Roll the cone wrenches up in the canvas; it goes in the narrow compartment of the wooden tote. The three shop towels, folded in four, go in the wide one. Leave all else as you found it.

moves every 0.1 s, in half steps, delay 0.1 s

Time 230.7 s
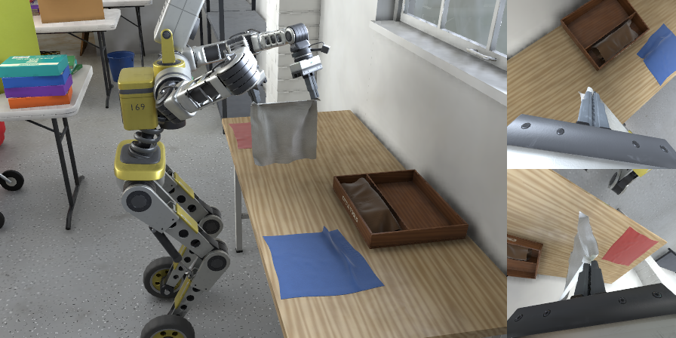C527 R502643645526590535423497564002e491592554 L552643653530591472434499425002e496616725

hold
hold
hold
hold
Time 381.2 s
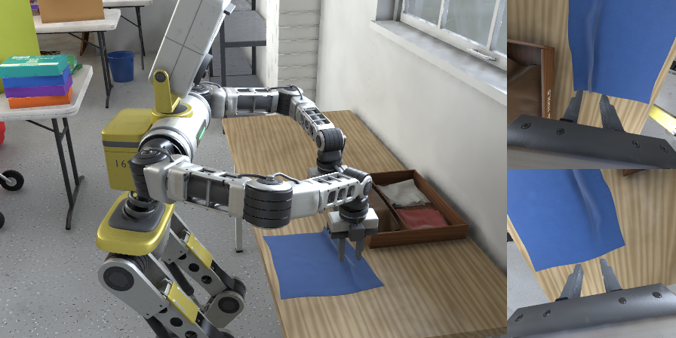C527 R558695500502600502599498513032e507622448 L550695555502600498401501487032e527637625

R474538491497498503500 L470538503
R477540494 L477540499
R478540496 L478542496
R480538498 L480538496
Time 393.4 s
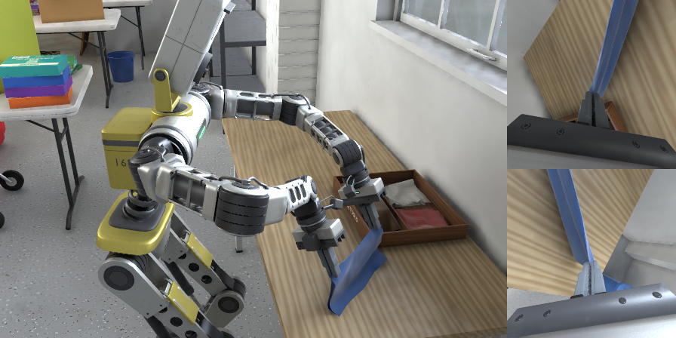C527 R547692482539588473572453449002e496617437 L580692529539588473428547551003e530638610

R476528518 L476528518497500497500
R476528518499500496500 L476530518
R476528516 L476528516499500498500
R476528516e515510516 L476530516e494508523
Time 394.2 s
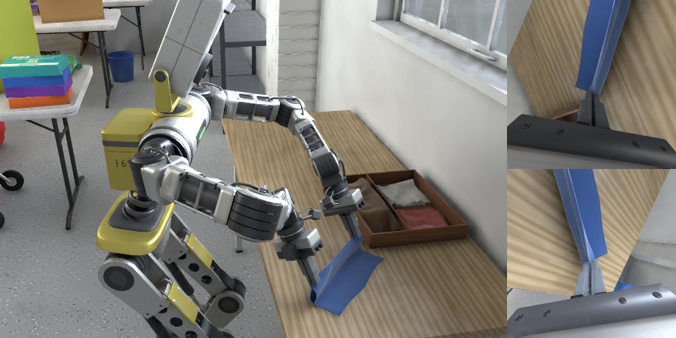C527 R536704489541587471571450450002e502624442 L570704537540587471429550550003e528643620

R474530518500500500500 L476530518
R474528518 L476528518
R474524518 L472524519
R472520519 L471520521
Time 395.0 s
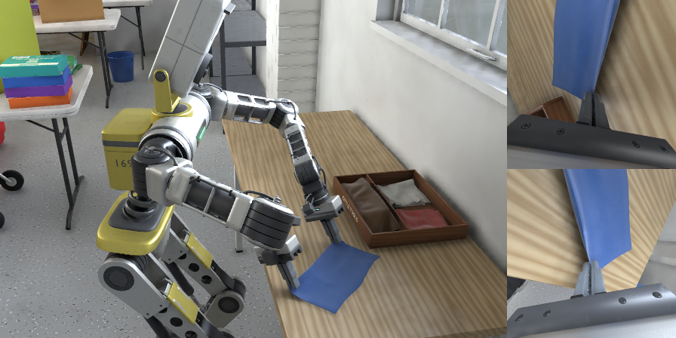C527 R525713497541587471571450450002e507633449 L559713545541587471429550550003e523648629

L499500498
R500500500
L500500500
hold
R500498500500500500510 L500500500500500500510
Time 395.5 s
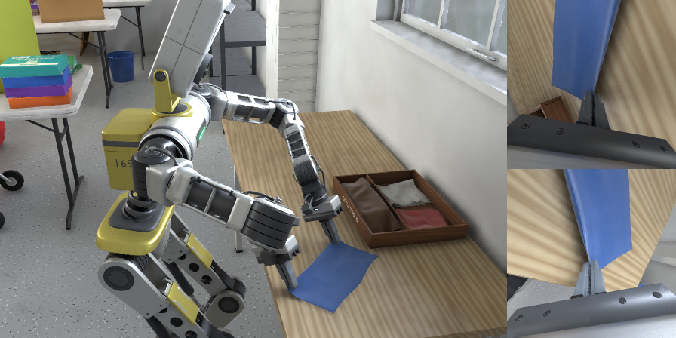C527 R525713497540587471571450450002e508633449 L559713544540587471429550550003e523648629

R500498500500500500506 L500498500500500500506
R498496501 L498496501500500500507
R498496501501500502505 L498494501
R499496503501500502511 L498496501501500502506
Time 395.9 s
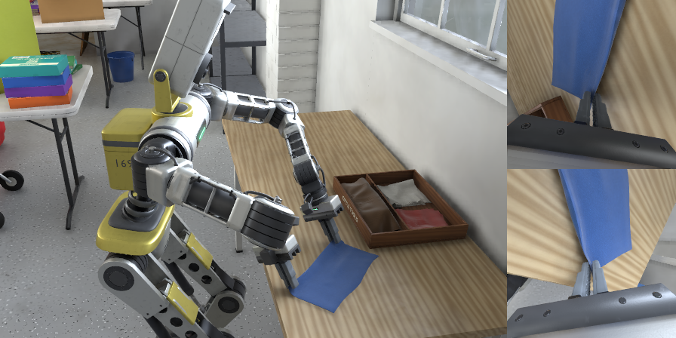C527 R525713497540587471571450450007e507632449 L559713545540587471429549550012e523648629

R501496502 L500496500
R499492503503500503500 L499492503503500503500
R495486504506500506500 L495486504506500506500
R495482504507500508504 L495482504507500508504
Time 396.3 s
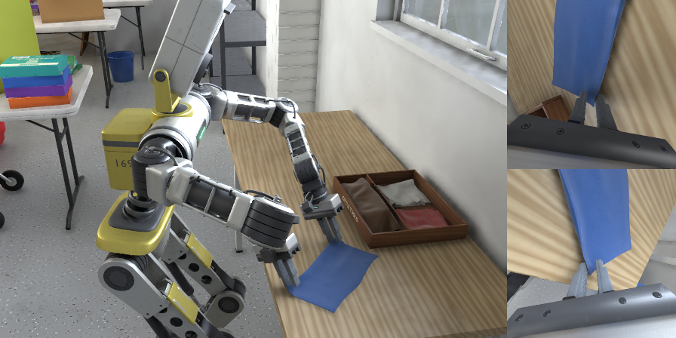C527 R525711498538588473572453449018e507631448 L558711545538588473428547551018e524646629

R496480501505498511500 L495480504505500511500
R502478499508496512503 L495478504508496512503
R509476495509494516500 L496474501509492514500
R516472491510492518503 L497472499510490518500
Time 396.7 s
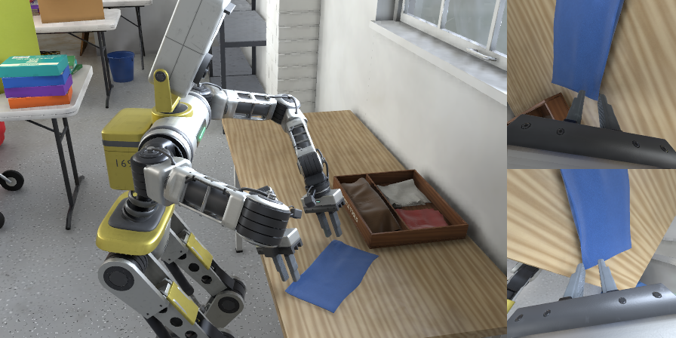C527 R524707498531592478576462448025e503627443 L557707546531592478424538552025e526643627

R521470487510488518500e473466473 L499472498512490519500
R521470487512486519500 L499472498512488519505
R521470487512488519500 L499470498512488517500e513474469
R518478490510490514500 L497476499509490514500
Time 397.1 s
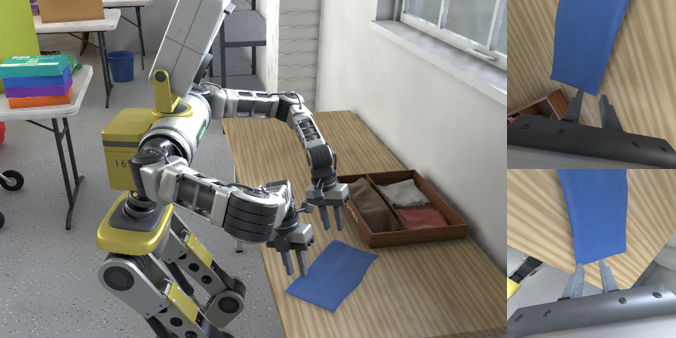C527 R529700495519597488585477452028e497621437 L557701545520597488415523548030e529638621

R509490495
R502498499501498502503 L500498500
hold
hold
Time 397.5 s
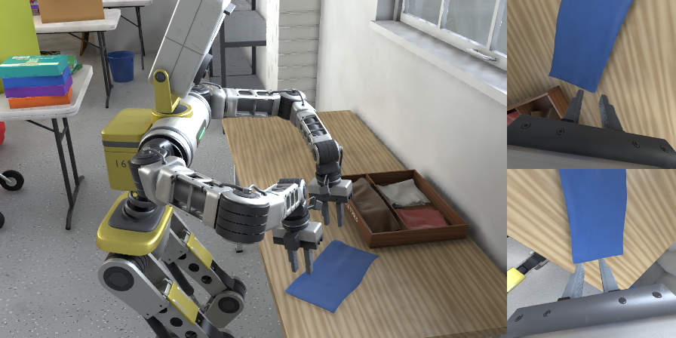C527 R530698495515599492588483455031e496620436 L557698545515598491413518546030e529637619

R500500500 L500500500
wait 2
R518498499503486503503 L492498494497486505504
R537496497507472508507 L484498488495472510508
R544496495507466510500 L481496485493466511500
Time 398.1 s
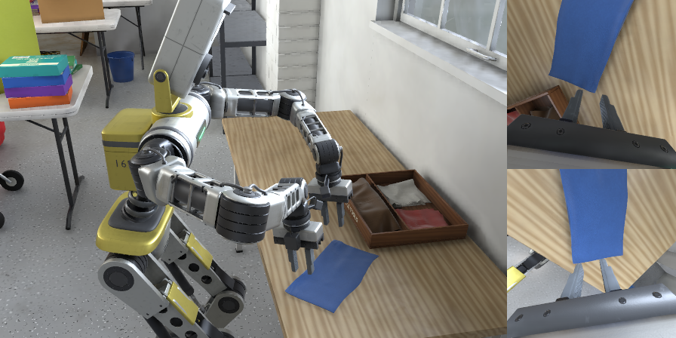C527 R533698495514599494591485461038e496620436 L556698544514599491409516539038e529637618

R545496497507466510504 L481496485493466511504
R543496497509466510500 L481496485495466510500
R543498497509464510504 L481498487495468510504
R543498497511464507500 L481498487495468510500
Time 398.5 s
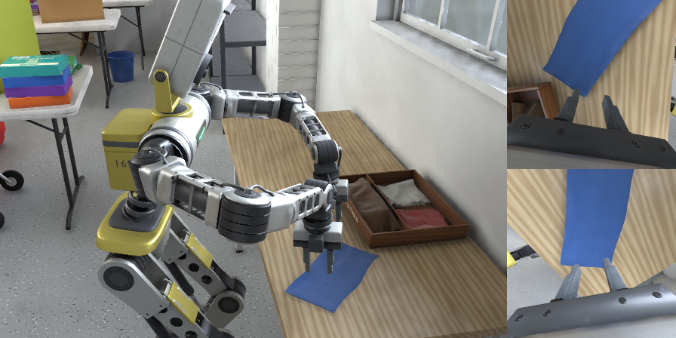C527 R542697494506600503599494484046e497621437 L552697541509599489402510514046e529639617

R541498498510464505504 L483498486495466510504
R538500501508464506500 L484498482494466508500
R535502504508464506503 L486500481494466506503
R530504508508464506500 L488504481495466504500e501502491
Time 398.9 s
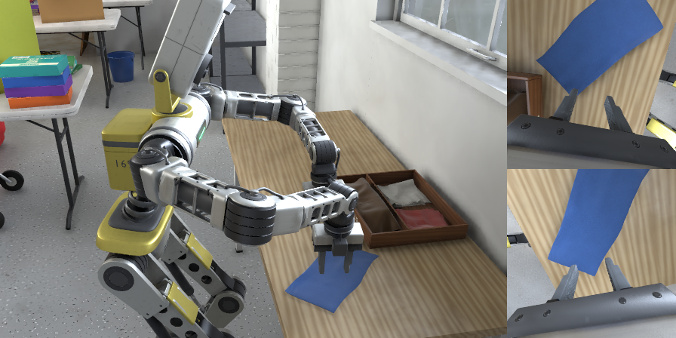C527 R551697494499599511599500510053e501624441 L548697538505599487401504489053e529641616

R524506511508464506504 L489506478494466500504
R521508514508466506500e523506528 L490508476495466497500
R518510517506466506503e524510530 L492512475495464497503
R515510521506464505500e526516532 L494512473492464496500
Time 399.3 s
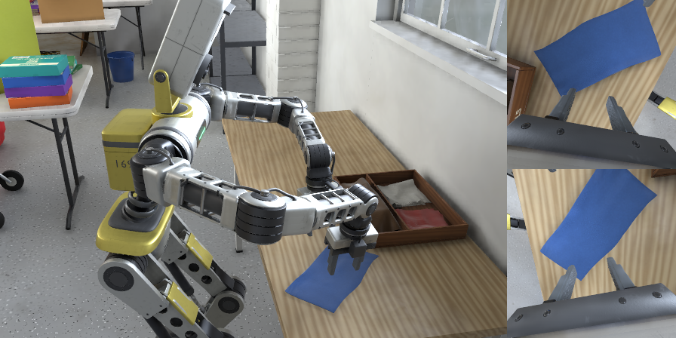C527 R556698496491598516593503535060e506626446 L546698533509598485407503464060e530642612

R511512522508464506504e525518534 L496512472492466494503
R511514522508464506500 L494512473492466494500
R513514523510464505503 L494512473492464494504
R513512523510466505500 L496512472490464495500
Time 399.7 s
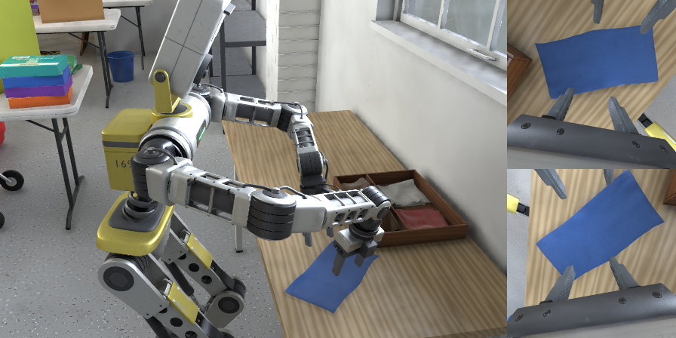C527 R559701501482597517580504559067e511630454 L544701527517597483419504441067e529645608

R513512521509466503503 L496512472490466495503
R513512521511466503500 L496512472487466493500
R513512521512468505500 L494512475488468495500
R509508514508480504500 L497508484493480498500
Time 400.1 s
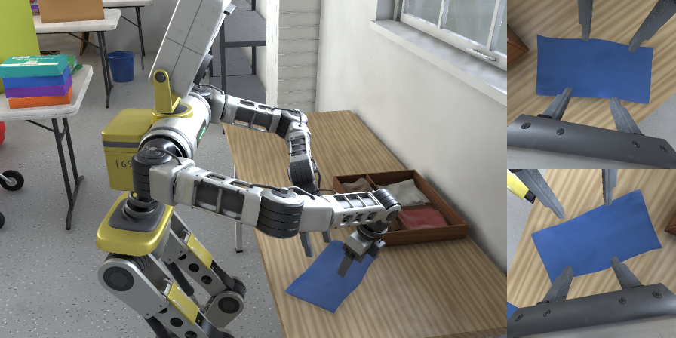C527 R562703505474595520563501578070e515635462 L543703521526595480437501422070e528650604

hold
L500500500
hold
hold
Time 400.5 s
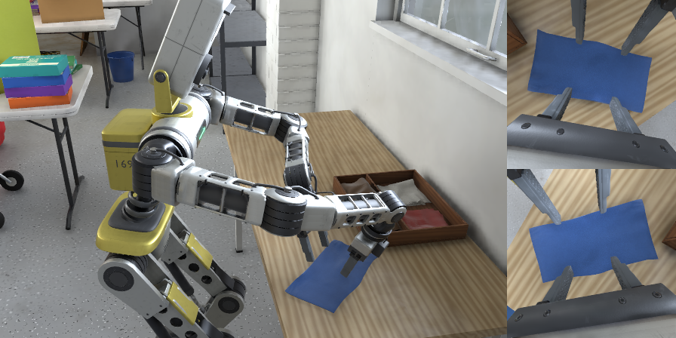C527 R562704507472594520558500581070e515636464 L543704520528594480442500419070e528650603

hold
R500502500499500498503 L502512499
R503506501500500500506 L504522499
R504508501 L503528497
R504506501 L505526496
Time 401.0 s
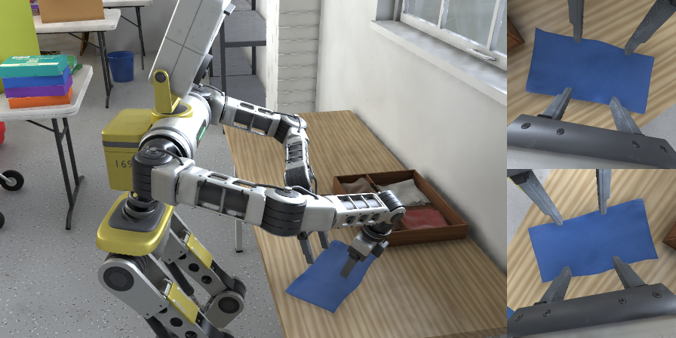C527 R563705507472594520558500581076e516636465 L544707520527594480442500419070e528652603

R504504501 L505524496
R503506501 L503522497500500500497
L502518499500500500497e499502498
R502504499499500498503 L502514499
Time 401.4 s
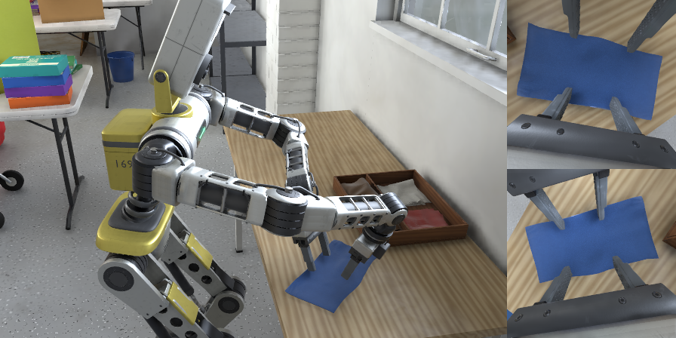C527 R563706507472594520558500581076e516637466 L545712519527594480442500419067e527654602

R502504499 L502510499
R500504500 L500510500
R500504500 L500508500
L498508501
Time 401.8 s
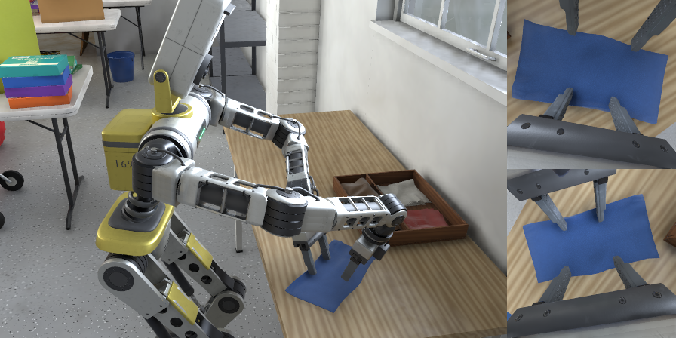C527 R564707507472594520558500581079e516637466 L545714519527594480442500419067e527655602

R500502500
L500506500
hold
hold
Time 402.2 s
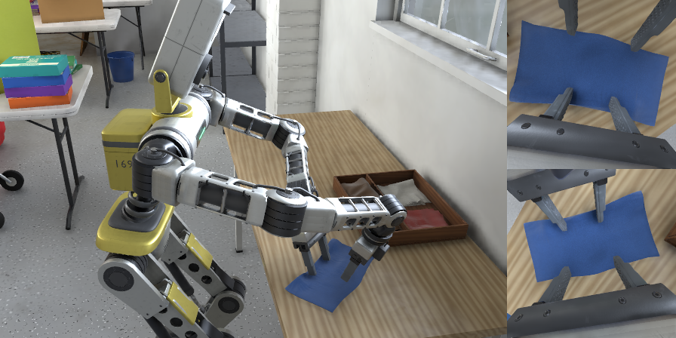C527 R563707507473594520558500581079e516637466 L545715519528594480442500419067e527655602

hold
L498504501500500500494
hold
L501506502
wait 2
L501506502500498500494
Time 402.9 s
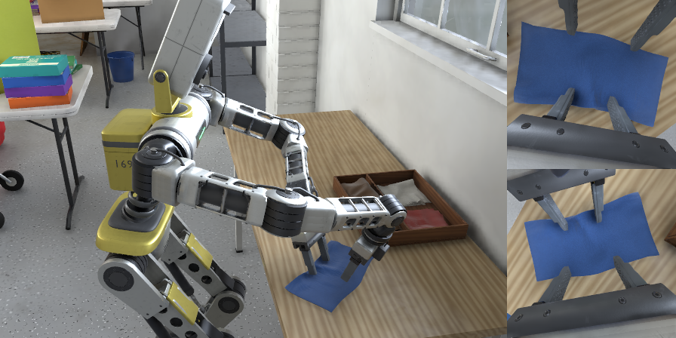C527 R563707507473594520558500581079e516637466 L545715519528594480442500419061e527655602

hold
hold
hold
L500506500501500502495
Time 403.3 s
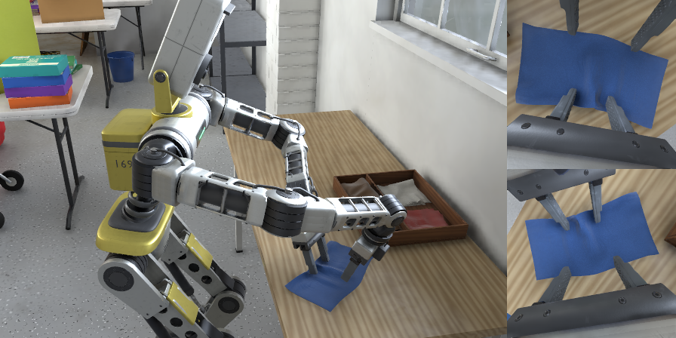C527 R563707507473594520558500581079e516637466 L545715519528594480442500418056e527655602

hold
hold
hold
L498504501500500500494
hold
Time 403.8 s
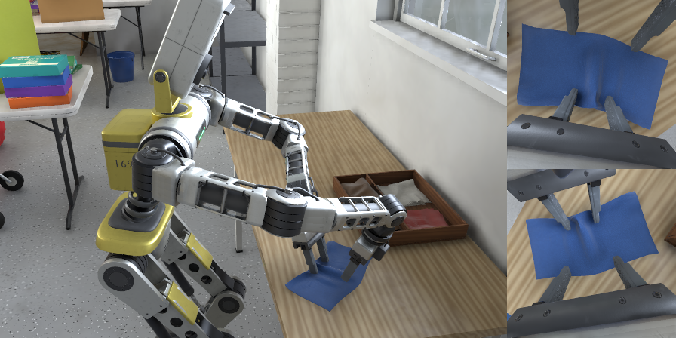C527 R563707507473594520558500581079e516637466 L545715519528594480442500418045e527655602

hold
hold
L501506502500500500494
hold
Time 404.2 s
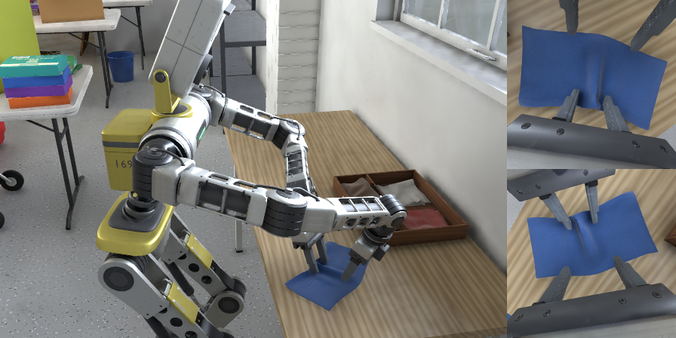C527 R563707507473594520558500581079e516637466 L545715519528594480442500418039e527655602

hold
hold
L500506500501500502494
hold
hold
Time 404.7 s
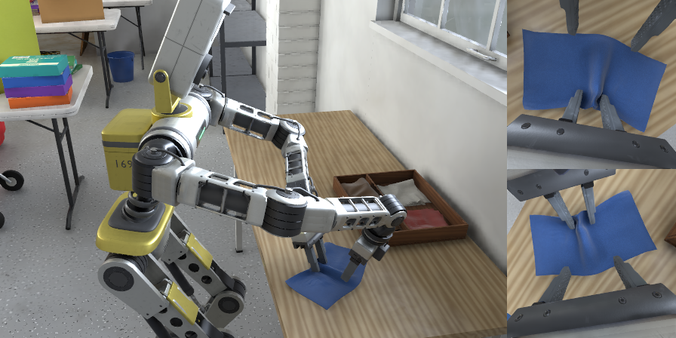C527 R563707507473594520558500581079e516637466 L545715519528594480442500418033e527655602

hold
L498506501500500500494
hold
hold
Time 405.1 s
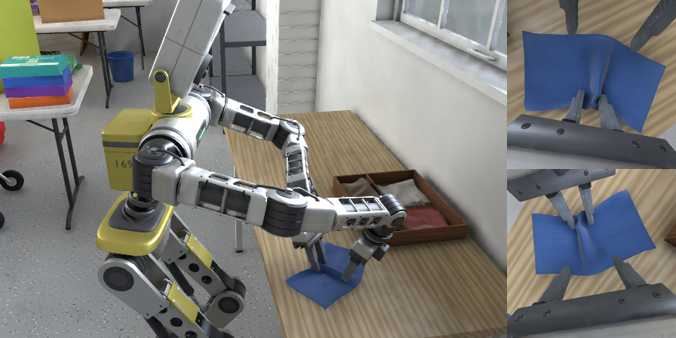C527 R563707507473594520558500581079e516637466 L545715519528594480442500418028e527655602

hold
L501506502501500502494
hold
hold
hold
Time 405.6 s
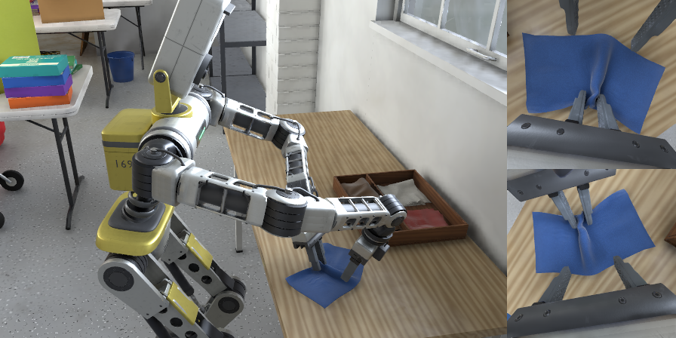C527 R563707507473594520558500581079e516637466 L545715519528594480442500419022e527655602

L500506500502500499494
hold
L498506501500500500500
hold
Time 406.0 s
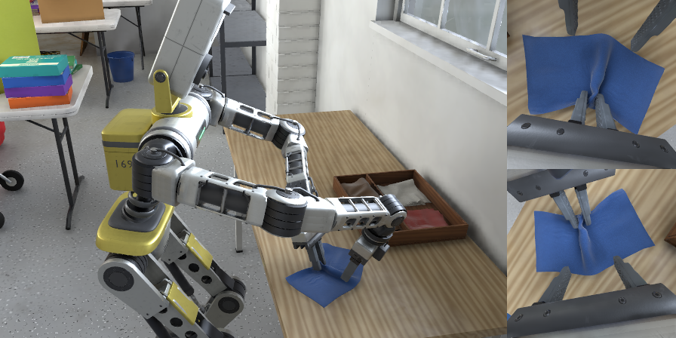C527 R563707507473594520558500581079e516637466 L545715519528594480442500419017e527655602

L501506502500500500494
hold
L499506503
L499506503501500502500
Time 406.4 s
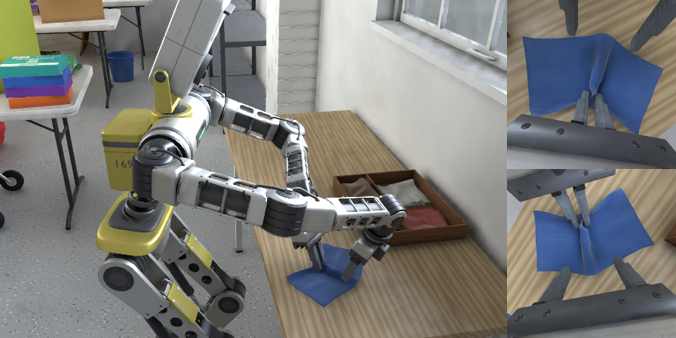C527 R563707507473594520558500581079e516637466 L545715519528594480442500419012e527655602

L498506501501500502495
hold
hold
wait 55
L499500503496500495500
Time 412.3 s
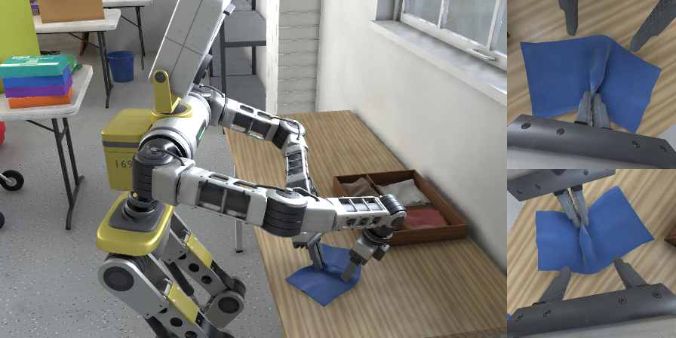C527 R563707507473594520558500581079e516637466 L545715519528594480442500419006e527655602

L499494503493500490500
L498488501490500488500
L500484500490500486500
L500484500491500486495
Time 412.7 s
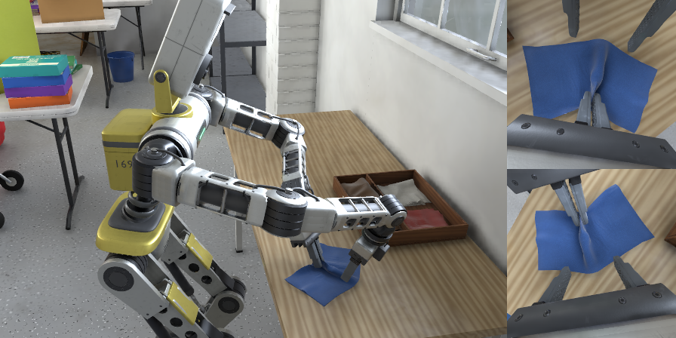C527 R564707507472594520558500581079e516637466 L545713519535590475442500419005e526656605

L500484500491500486500
L500484500490500486500
L500486500490500488500
L500492500
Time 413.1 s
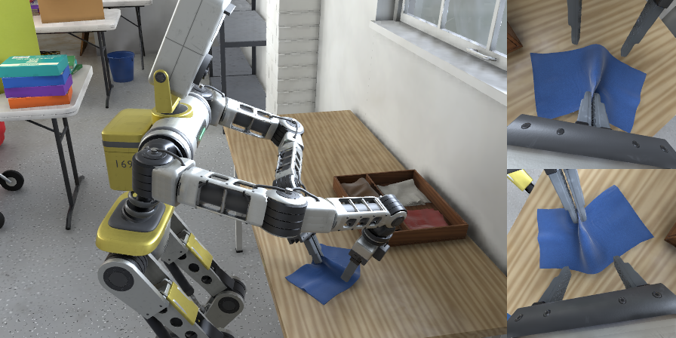C527 R564707507472594520558500581079e516637466 L544709519544584469442500419004e526656609

L500496500499500496500
L500498500499500498500
hold
hold
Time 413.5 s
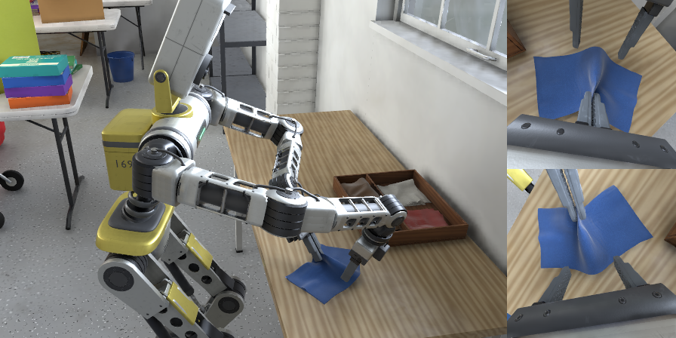C527 R564707507472594520558500581079e516637466 L545709519546583467442500419004e526656609

R499504503 L500500500497500499500e501494502
R497510505500500500497 L500498500496500495500
R496512508 L500496500495500491500
R496512508 L500496500496500493500
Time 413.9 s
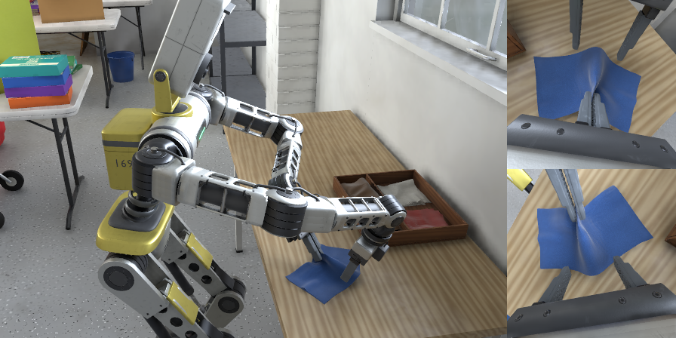C527 R563708508472594520558500581076e516638466 L545708519548581466442500419004e526656610

R495512506 L500496500496500495500
R495514506 L500496500496500495500
R495514506
R495514506500500500496
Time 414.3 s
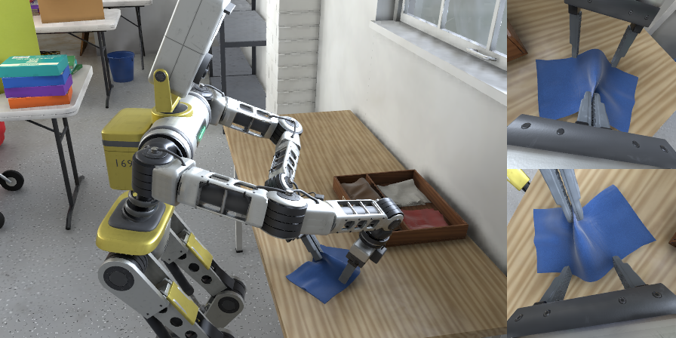C527 R562711509472594520558500581076e516639467 L544707519551578463442500419004e525657611

R495516504
R495516504
hold
hold
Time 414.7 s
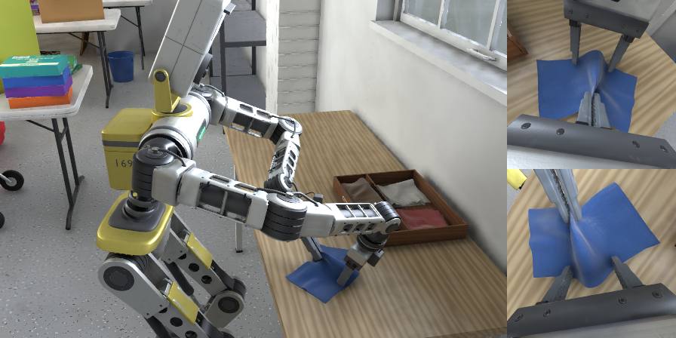C527 R561714510472594520558500581072e516641467 L544707519551578463442500419004e525657611

R500500500
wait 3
R500500500500500500490
hold
hold
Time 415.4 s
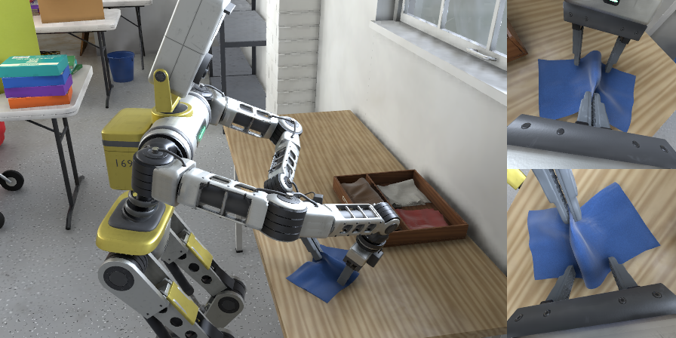C527 R561714510472594520558500581062e516641467 L544707519551578463442500419004e525657611

hold
R500500500500500500490
R500500500500500500490
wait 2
R500500500500500500490
